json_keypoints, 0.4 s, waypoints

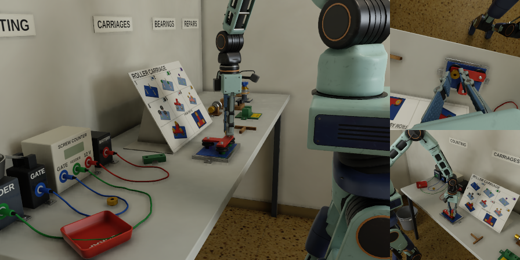R 373 -295 878, 1 0 -100, -46 89 0, 24. Base. Camera 68 826 1206, 34 -90 -28, -94 -35 -3
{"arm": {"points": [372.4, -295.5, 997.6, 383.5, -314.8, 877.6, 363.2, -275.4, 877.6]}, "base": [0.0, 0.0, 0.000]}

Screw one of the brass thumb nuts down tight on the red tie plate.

{"arm": {"points": [371.4, -296.5, 994.7, 364.5, -312.1, 874.8, 377.9, -281.7, 874.6]}, "base": [-0.3, 0.4, 0.000]}
